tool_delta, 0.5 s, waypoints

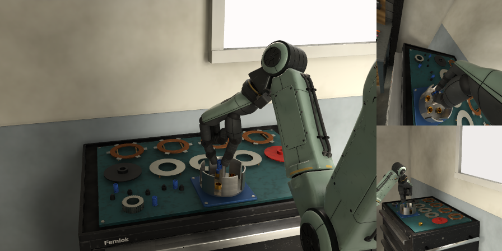R 71 377 745, 0 100 -2, -89 1 45, 0, tips 19 42 149, 22 68 151, 8 53 80, -13 50 72. Base. Camera 476, 0 37 93, 100 0 0

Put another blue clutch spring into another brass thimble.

R499500537t501506498i501494498m500500500r500499501 B500500500
